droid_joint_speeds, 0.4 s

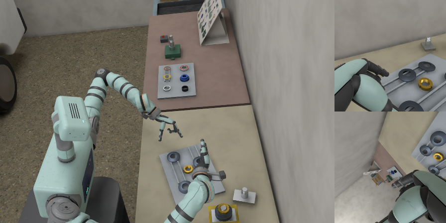R joints 78 38 -28 76 147 -67 143, 594 4 337, -3 82 58, 6 58 -81, 61, tips 13 -10 103, 13 89 104, 5 37 62. L joints 3 99 11 135 88 -47 93, 438 253 123, 10 -57 -82, -99 -17 -1, 61, tips 13 11 103, 13 -88 104, 5 -37 63. Torso joints 197. Base. Camera 631 -979 1383, -11 74 -66, 99 5 -12

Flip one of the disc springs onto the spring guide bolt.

[0.00, 0.00, 0.00, 0.00, 0.00, 0.00, 0.00, 0.25, 0.000, 0.000, 0.000, 0.000, 0.000, 0.000, 0.000, 0.000, 0.000, 0.03, -0.03, -0.15, 0.03, -0.17, 0.06, 0.05, 0.39, 0.000, -0.018, 0.004, 0.000, 0.017, 0.004, 0.000, 0.000, 0.000, 0.000, 0.000, 0.000, 0.000]
